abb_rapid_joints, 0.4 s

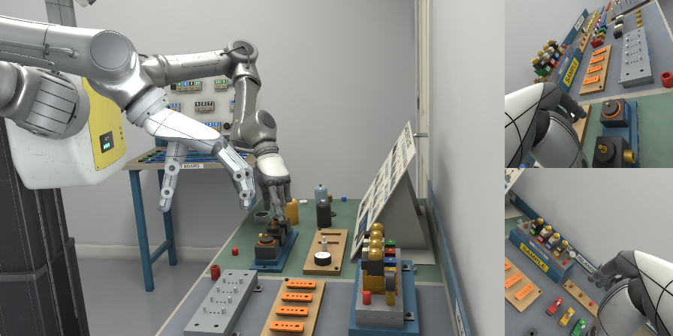R joints 65 125 -73 126 -86 40 -157, 423 -449 306, 0 0 -100, 100 0 0, 104, tips 9 -10 133, 25 112 135, 7 113 135, -11 113 131. L joints 83 59 -114 128 26 -24 58, 491 68 105, -1 -3 -100, -40 92 -3, 72, tips 9 10 133, 16 -109 135, 7 -47 80, -11 -43 71. Torso joints 809. Base. Camera 570 -1200 535, -9 97 -24, 99 8 -8
T_ROB_R: MoveAbsJ [65.5,125.0,-73.4,125.8,-85.7,39.9,-156.5], vmax, fine, tool0;
T_ROB_R: g_MoveTo 103.7;
T_ROB_R: Set_thumb [8.8,-10.0,133.1];
T_ROB_R: Set_index [24.9,112.3,134.9];
T_ROB_R: Set_middle [6.5,112.7,135.3];
T_ROB_R: Set_ring [-11.4,113.1,131.3];
T_ROB_L: MoveAbsJ [82.6,58.7,-113.6,128.5,26.5,-23.5,58.4], vmax, fine, tool0;
T_ROB_L: g_MoveTo 71.7;
T_ROB_L: Set_thumb [8.8,10.0,133.0];
T_ROB_L: Set_index [16.0,-109.0,135.2];
T_ROB_L: Set_middle [7.1,-46.8,79.7];
T_ROB_L: Set_ring [-10.7,-43.3,71.1];
Set_torso [809.4];
Set_base [0.0,0.0,0.0];

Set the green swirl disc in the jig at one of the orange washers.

T_ROB_R: MoveAbsJ [65.5,124.9,-73.4,125.8,-85.8,40.0,-156.4], vmax, fine, tool0;
T_ROB_L: MoveAbsJ [87.3,67.9,-114.5,130.1,33.4,-23.1,60.2], vmax, fine, tool0;
T_ROB_L: g_MoveTo 52.6;
T_ROB_L: Set_thumb [11.5,-4.8,133.9];
T_ROB_L: Set_index [16.1,-97.8,135.9];
T_ROB_L: Set_middle [7.1,-47.5,79.4];
T_ROB_L: Set_ring [-10.7,-43.3,71.2];
Set_base [-0.1,-0.1,0.0];
